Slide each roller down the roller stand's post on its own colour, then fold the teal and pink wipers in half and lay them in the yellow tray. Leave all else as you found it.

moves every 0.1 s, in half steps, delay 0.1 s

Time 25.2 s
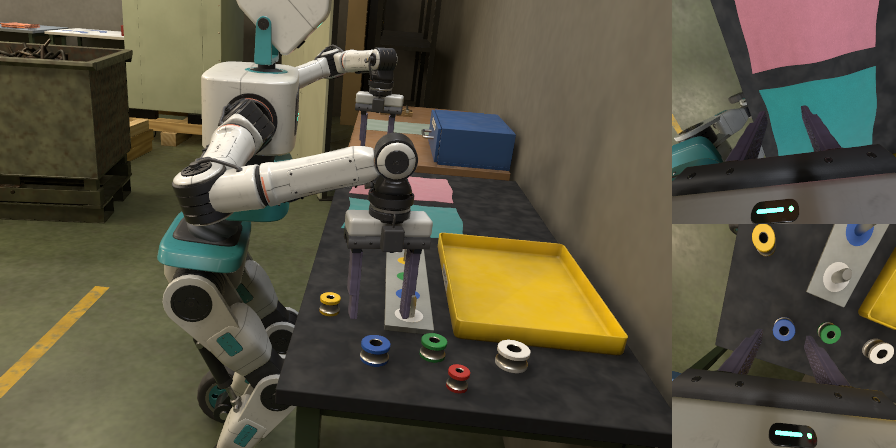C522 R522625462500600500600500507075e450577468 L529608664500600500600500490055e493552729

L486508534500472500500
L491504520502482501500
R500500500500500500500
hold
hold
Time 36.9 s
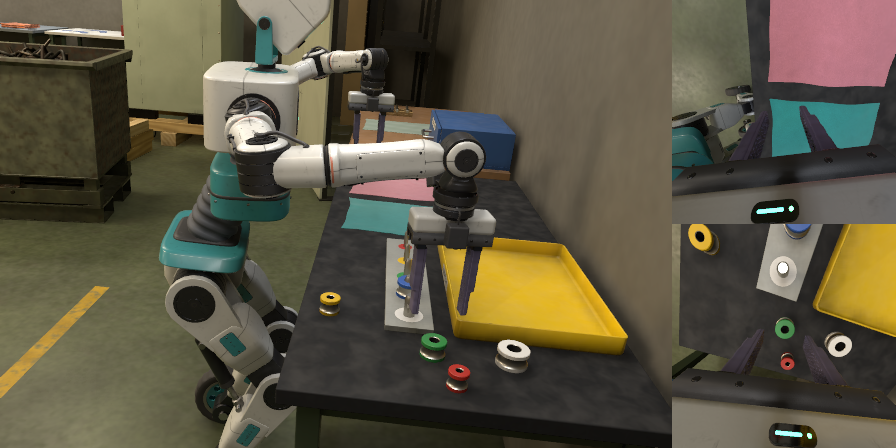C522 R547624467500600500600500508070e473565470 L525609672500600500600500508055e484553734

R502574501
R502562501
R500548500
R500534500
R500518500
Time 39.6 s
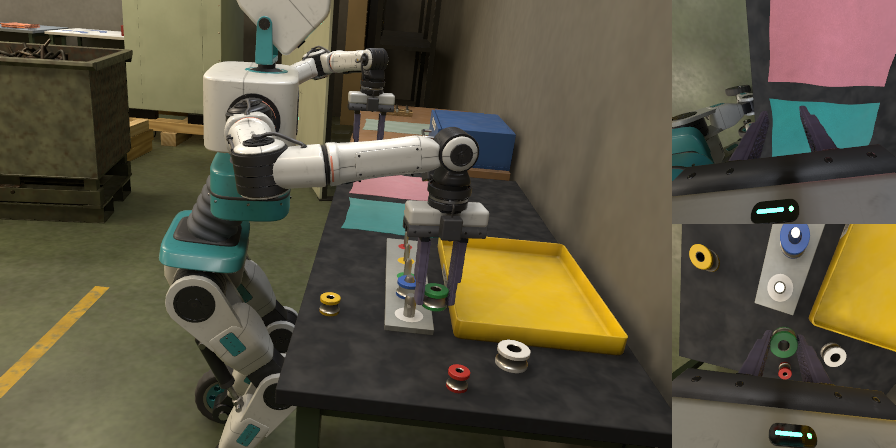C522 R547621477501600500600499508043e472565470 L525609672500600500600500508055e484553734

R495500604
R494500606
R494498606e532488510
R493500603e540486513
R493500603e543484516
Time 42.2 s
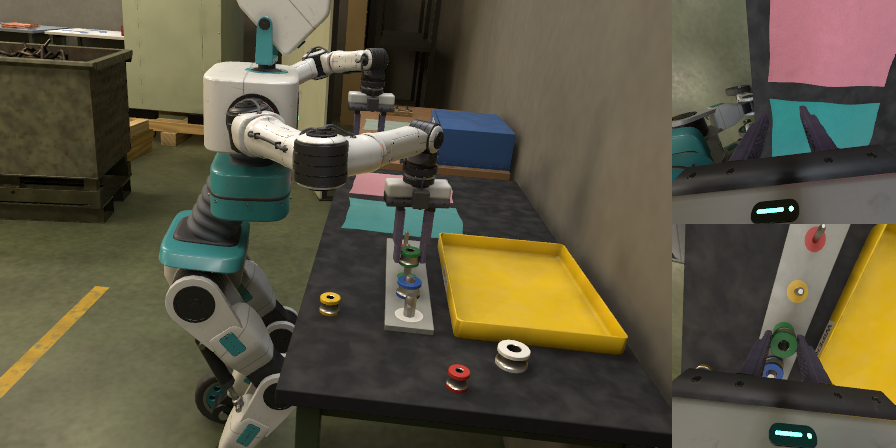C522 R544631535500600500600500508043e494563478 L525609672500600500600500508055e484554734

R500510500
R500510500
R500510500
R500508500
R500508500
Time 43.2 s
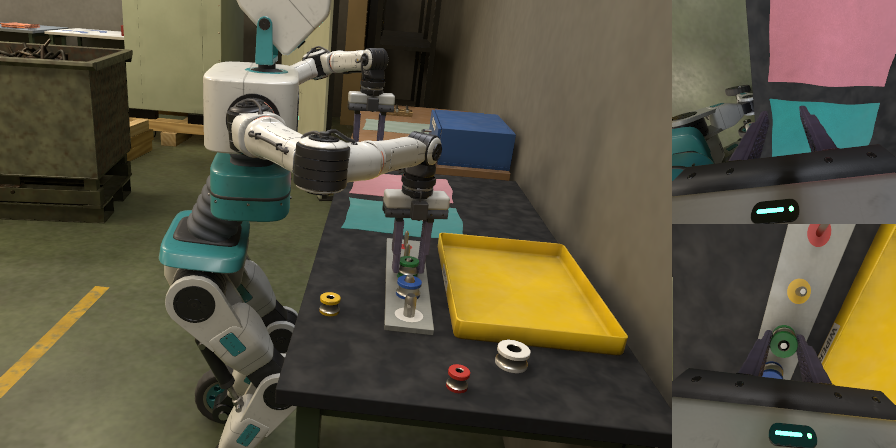C522 R544637535501600500600499508043e495565478 L525609672500600500600500508055e484554734

R500508500500500500515
hold
hold
hold
hold
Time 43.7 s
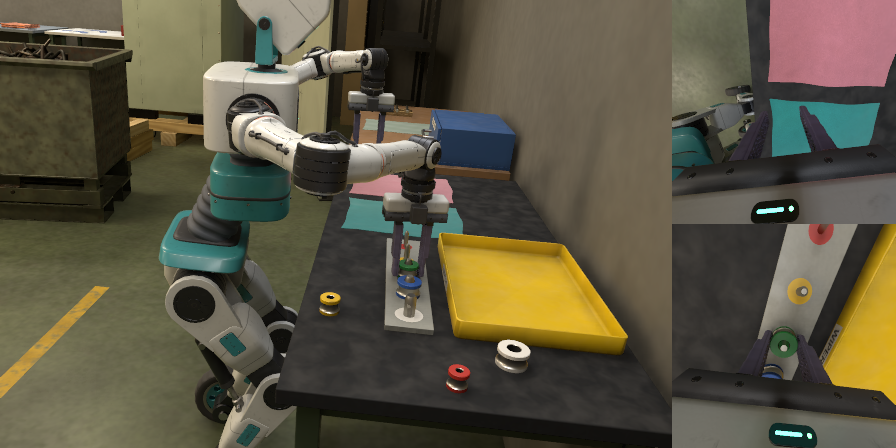C522 R544639535500600500600500508058e495565478 L525609672500600500600500508055e484554734

hold
hold
hold
R500472500
R498444499e497476500
R491420491
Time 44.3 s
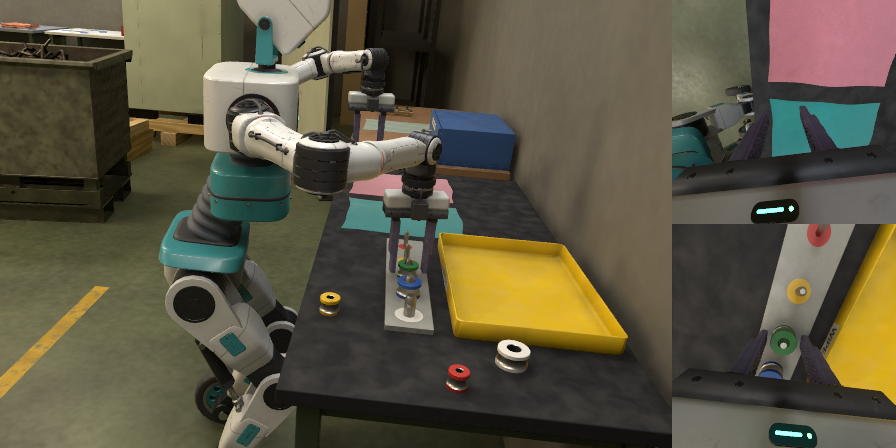C522 R544635535501600500600499508058e495565478 L525609672500600500600500508055e484554734

R478416482
R453446459
R431482439499500502503
R419504428
R417510427499500502505
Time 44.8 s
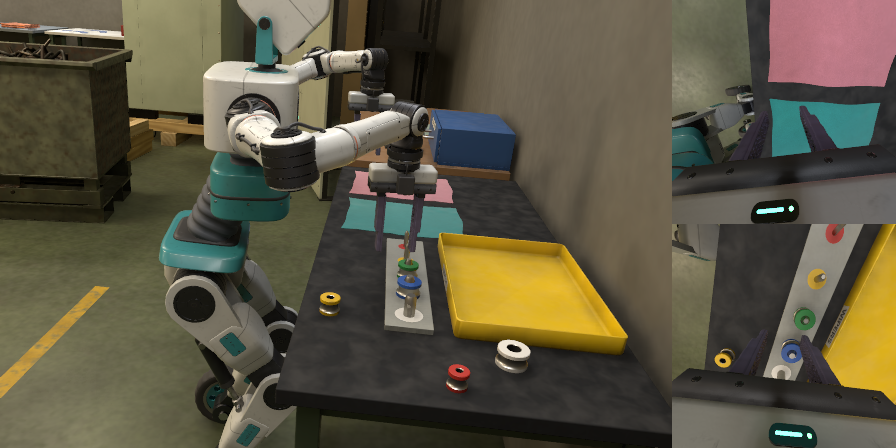C522 R532621525501600500600499508058e482562473 L525609672500600500600500508055e484553734

R414512427
R416512428
R420512429e377536504
R427510434499502502503e388534514
R441508449e414524518
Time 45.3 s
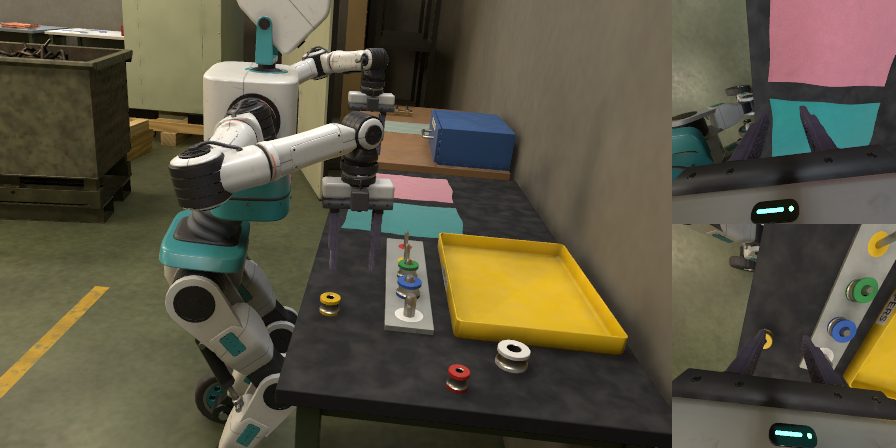C522 R508624504501600500600499508066e442573470 L525609672500600499600500508055e484554734

R457506464e440508516
R478504479
R491502491
hold
hold
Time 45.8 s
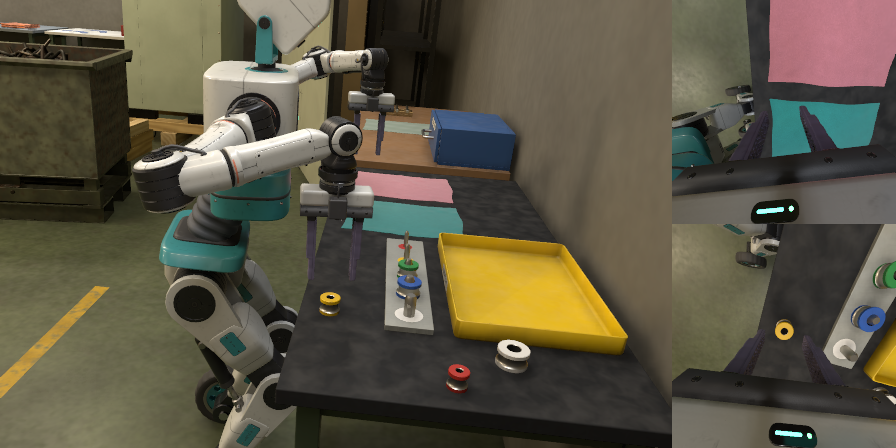C522 R502625499501600500600499507066e434574472 L525609672500600500600500508055e484553734

R502526501500500503500
R502552501
R500560500
R500556500
R500548500e496502502
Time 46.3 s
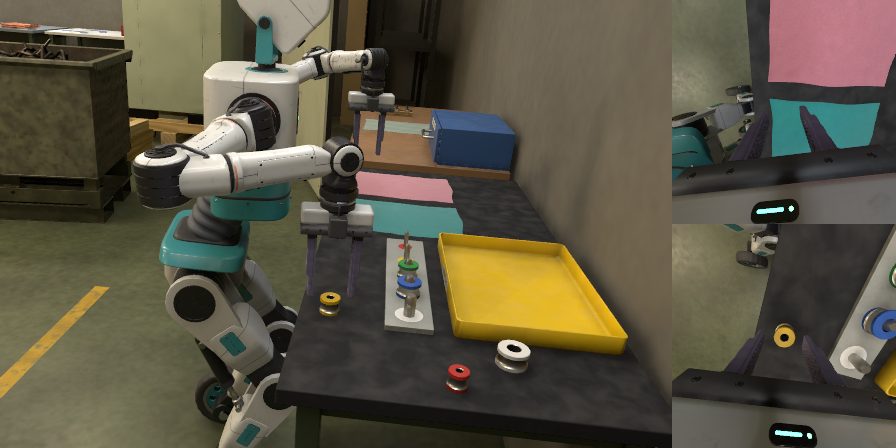C522 R502636499499600500600501507066e433573472 L525609672500600500600500508055e484553734

R500538500
R500520500
hold
hold
R500500500500498500460
R500500500500498500460
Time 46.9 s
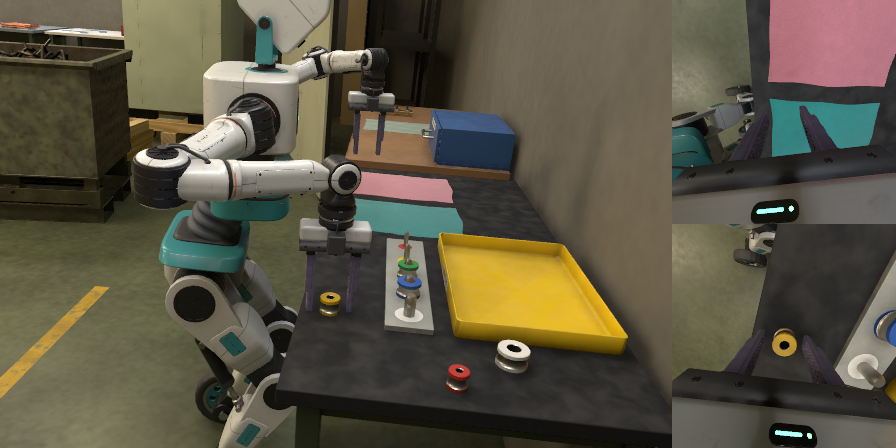C522 R502642499499600500600501507066e432573472 L525609672500600500600500508055e484553734

R500500500500500500460
hold
hold
R500500500500500500460
R500500500500500500490
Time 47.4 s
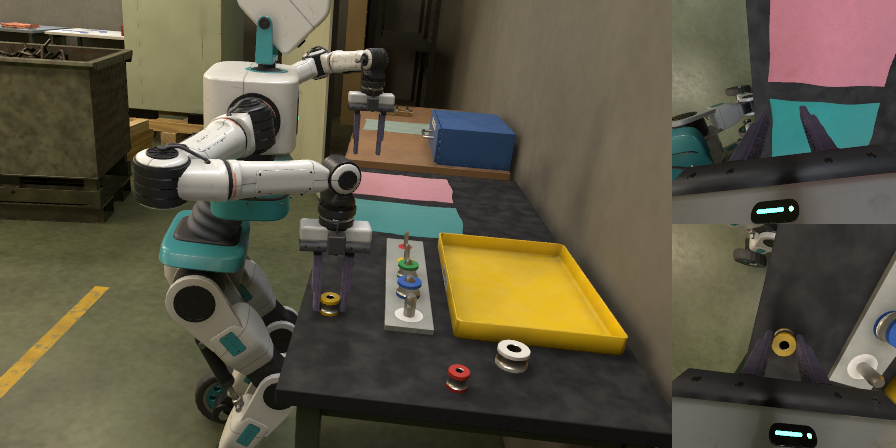C522 R502642499500600500600500508038e432573473 L525609672500600500600500508055e484553734

R500500500500500500490
R500500500500500500490
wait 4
R500470500
R500438500
R505416506e521508495
R515410518
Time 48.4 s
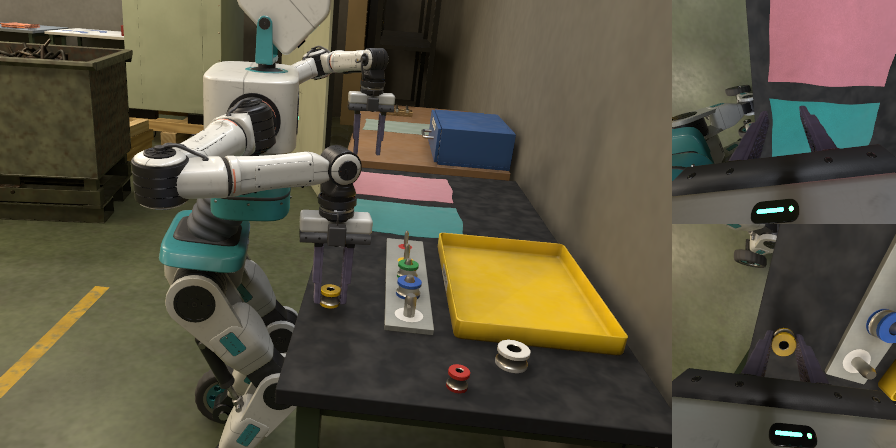C522 R502633499500600500600500508038e433574472 L525609672500600500600500508055e484553734

R534426541
R552454566
R561480580
R563494584
R562500585
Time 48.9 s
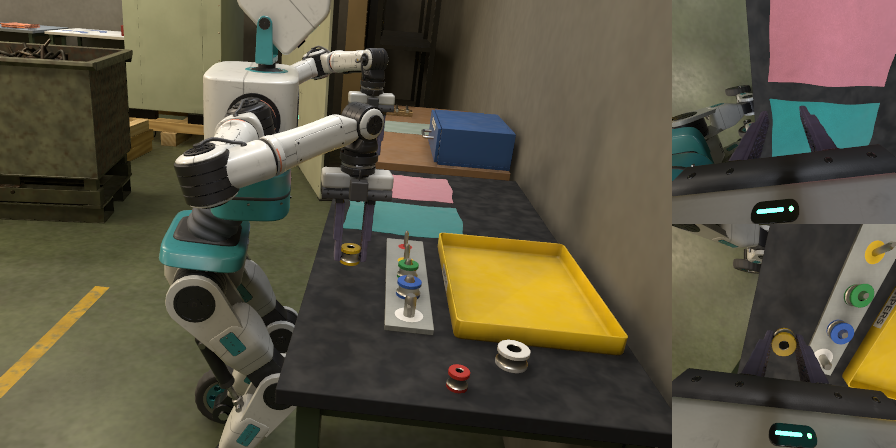C522 R514620514499600499600501508038e461567468 L525609672500600500600500508055e484553734

R565500585
R565500585
R565500585
R565500585e604476546
R564500582
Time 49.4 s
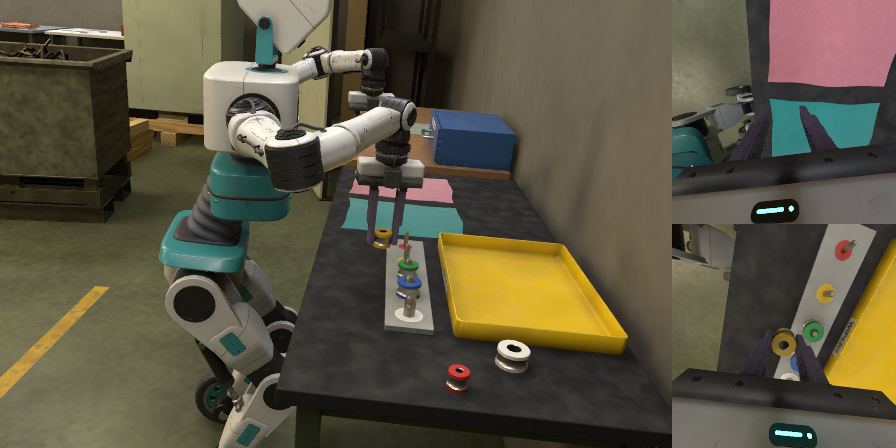C522 R531620537499600500600501508038e493561477 L525609672500600500600500508055e484553734

R562506578
R555514571
R539526549
R522532525
R507522507
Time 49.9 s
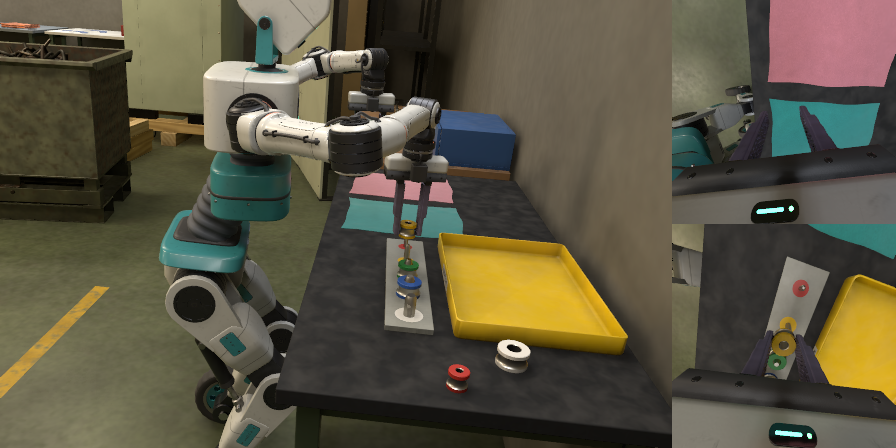C522 R545624555499600500600501508038e510560490 L525609672500600500600500508055e484553734

hold
hold
hold
R502500501
R502502501
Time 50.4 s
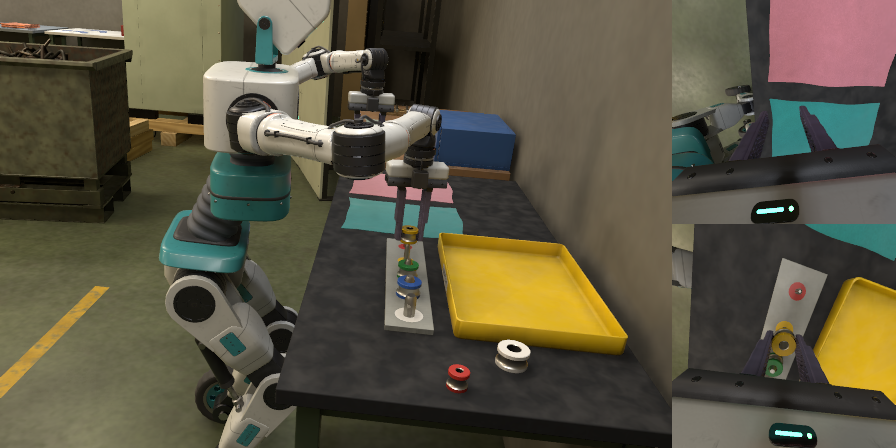C522 R545626556500600500600500508038e510561489 L525609672500600500600500508055e484553734

R500506500
R500508500
R500510500
R500510500
R500510500
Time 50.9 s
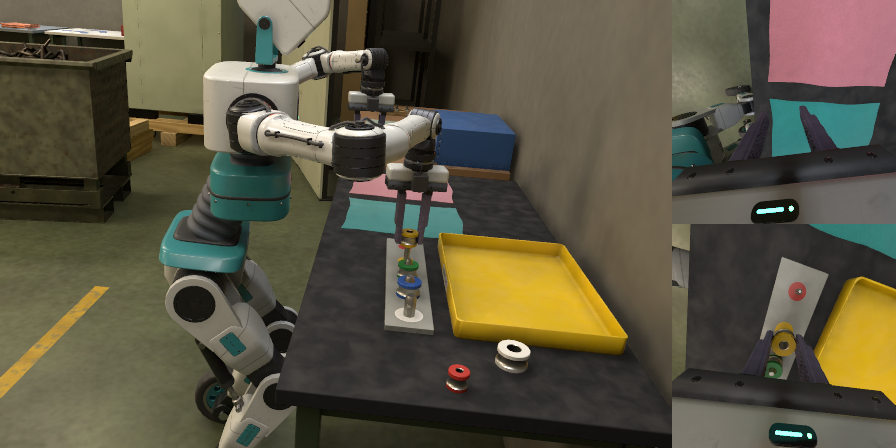C522 R545629556500600500600500508038e510562489 L525609672500600500600500508055e484553734

R500510500
R500510500
R500510500
R500510500
R500508500
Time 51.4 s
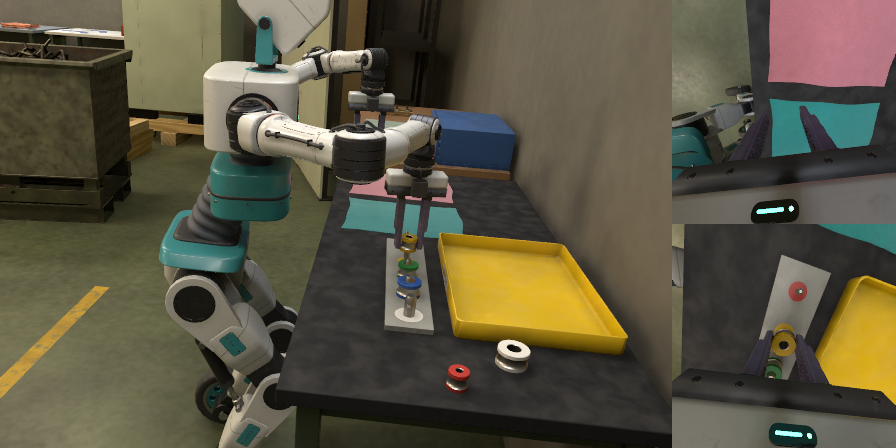C522 R545632556500600500600500508038e510563489 L525609672500600500600500508055e484553734

R500508500
R500510500
R500510500
R498510499
R498510499
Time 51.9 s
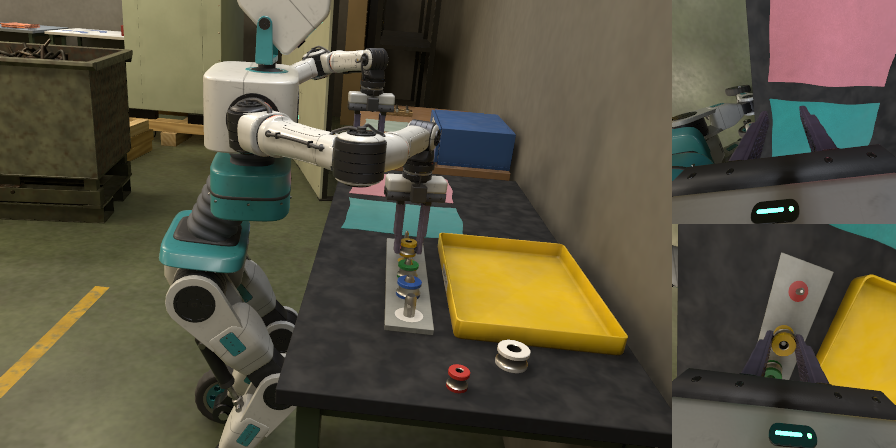C522 R546635556500600500600500508038e510564489 L525609672500600500600500508055e484553734

R500508500
R500508500
R500510500
R500510500
R500510500500500500515e500498500
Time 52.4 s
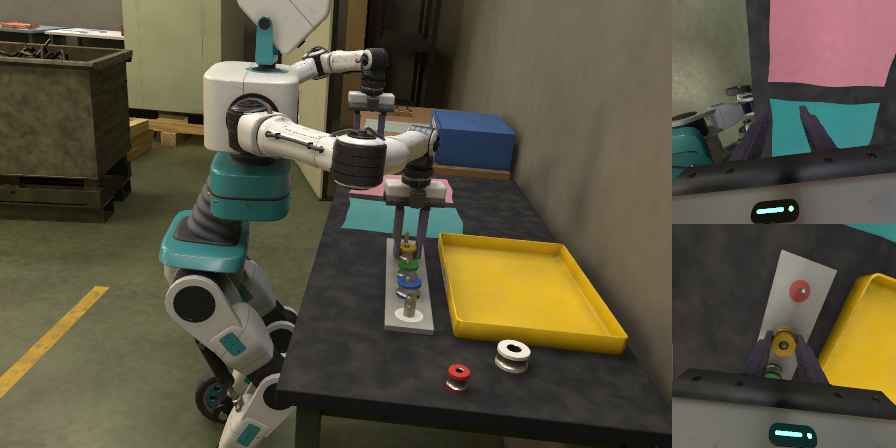C522 R545638556500600500600500508038e510565489 L525609672500600500600500508055e484553734

R500506500e500494500
hold
hold
hold
hold
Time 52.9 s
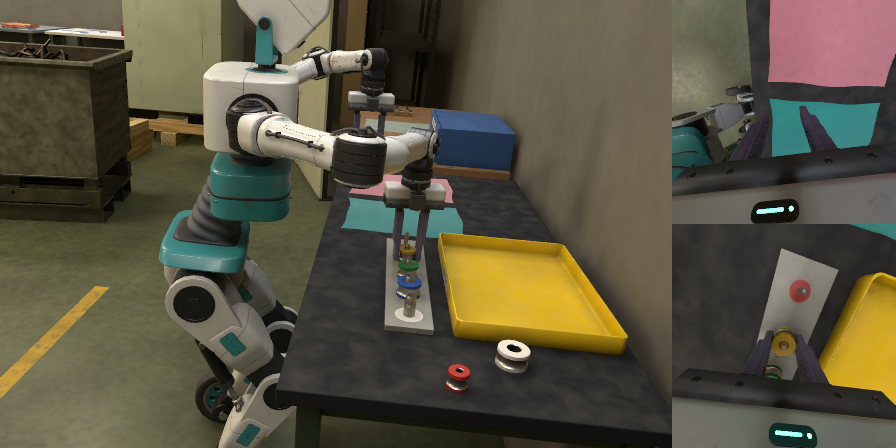C522 R545639556500600500600500508038e510565489 L525609672500600500600500508055e484553734

hold
hold
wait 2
R500474500
R501446498
R503422492
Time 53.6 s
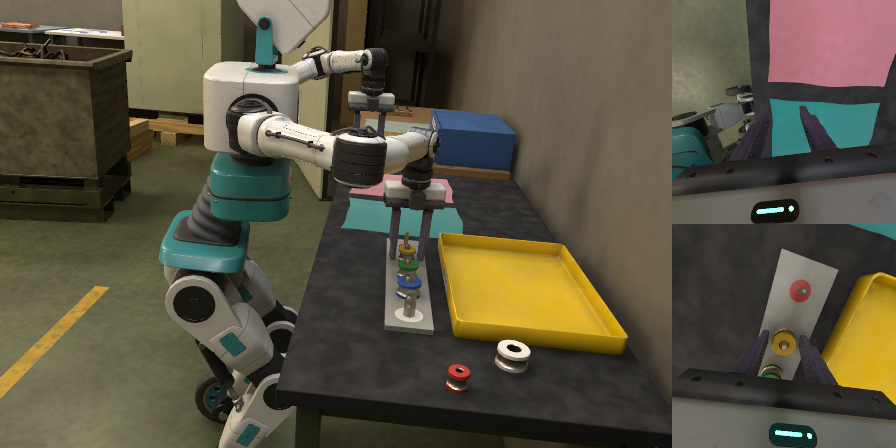C522 R545635556500600500600500508053e510563489 L525609672500600500600500508055e484553734

R507416480499500502504
R521442449
R533476418500500500507
R537496402
R536504400500500500510
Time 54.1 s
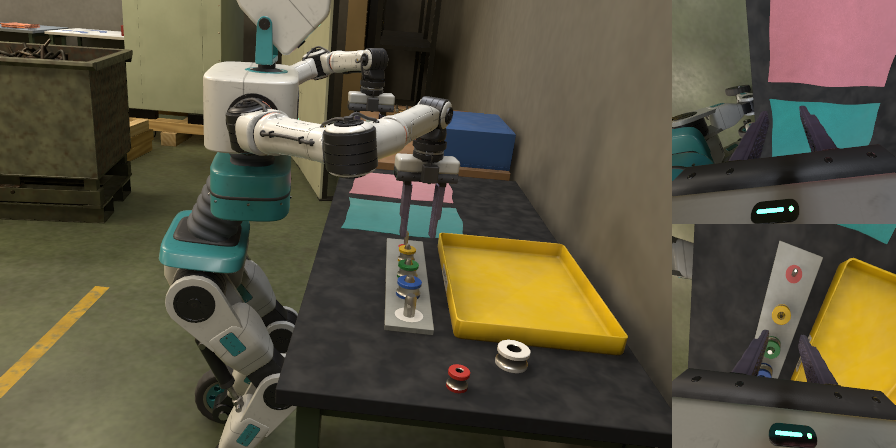C522 R551621542500600500600500508060e502560483 L525609672500600500600500508055e484554734

R537506402e466504476
R539508400498500499503e471498482
R539506400e478500487
R537506402498500499504
R537506402
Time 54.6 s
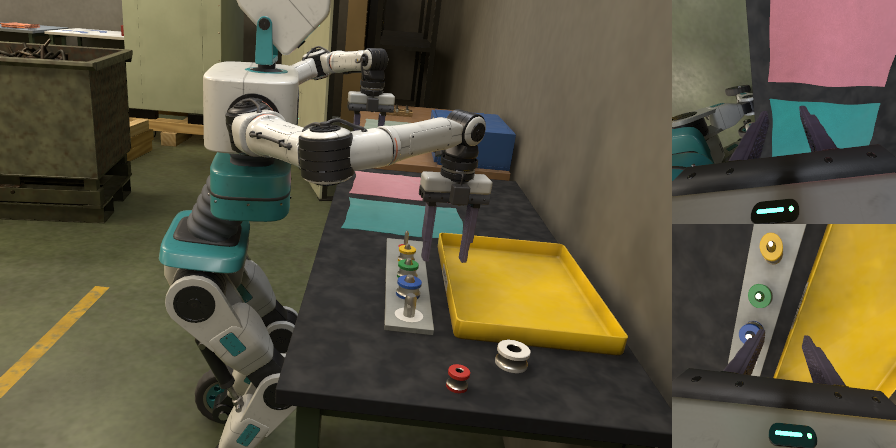C522 R560622518499600501600501508066e496561479 L525609672500600500600500508055e484554734

R539506400497502500503
R539506400
R539506403498500499503
R537506402
R539506403498500499503
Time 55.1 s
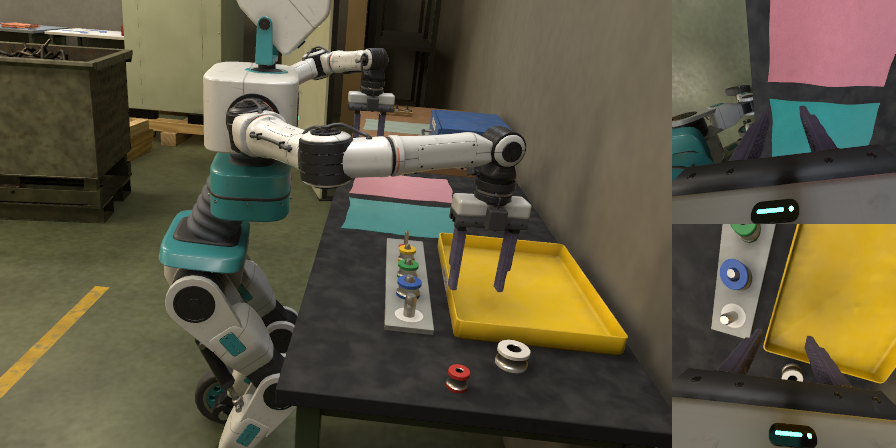C522 R571624488499600501600501507076e498563480 L525609672500600500600500508055e484554734

R540506406
R537506413
R530504430
R523502450
R513502475
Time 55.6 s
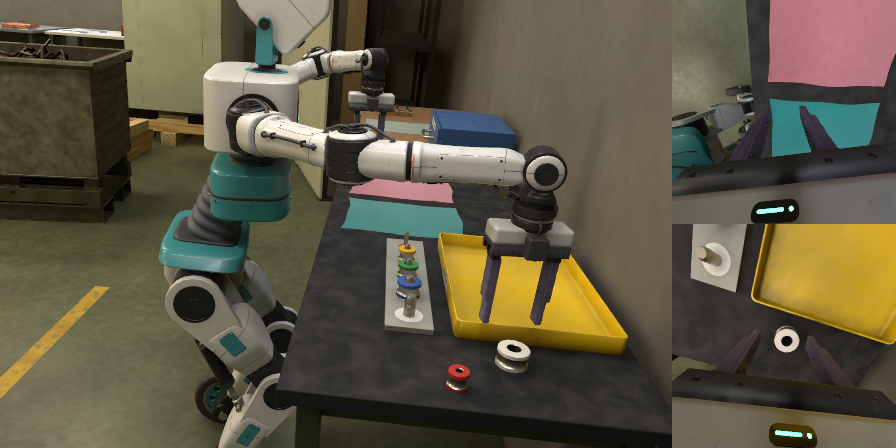C522 R580625466499600501600501507079e511563490 L525609672500600500600500508055e484554734

hold
hold
R503500500498500499500
R503504500
R503524500498500499500
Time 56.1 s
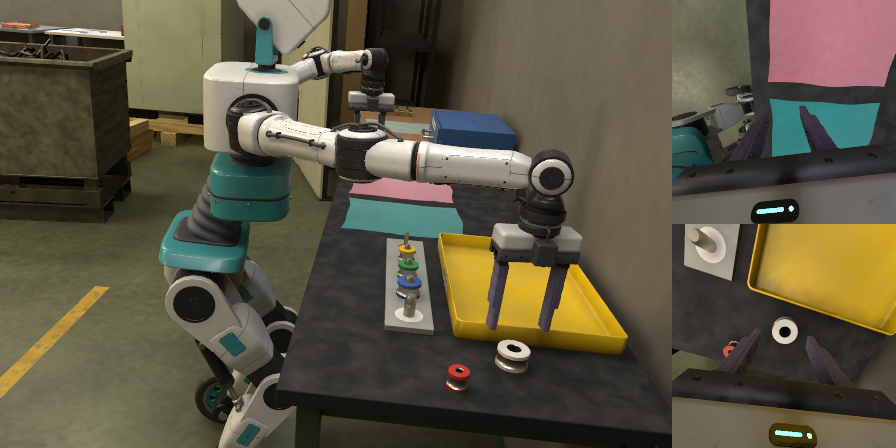C522 R581625464499600500600501508079e511563491 L525609672500600500600500508055e484554734

R503548500
R503558500
R500558500
R500548500
R500536500
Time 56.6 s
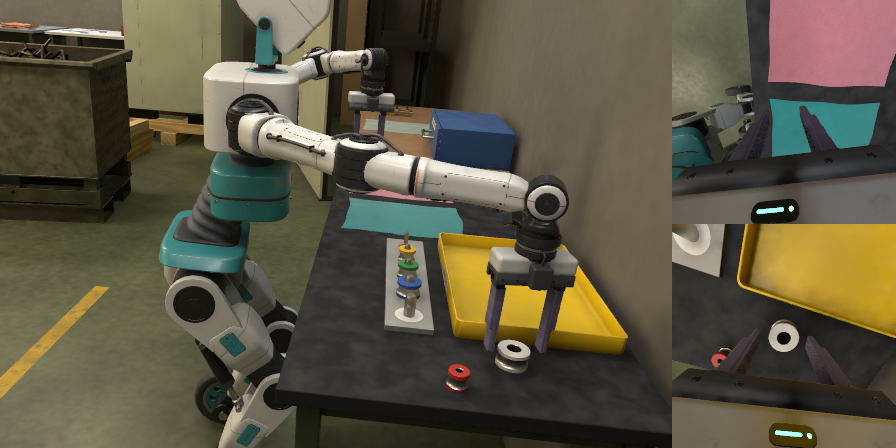C522 R581638464500600499600500507079e511569490 L525609672500600500600500508055e484554734

R502520501
hold
hold
R498498499501500498460
R498500499501500498460
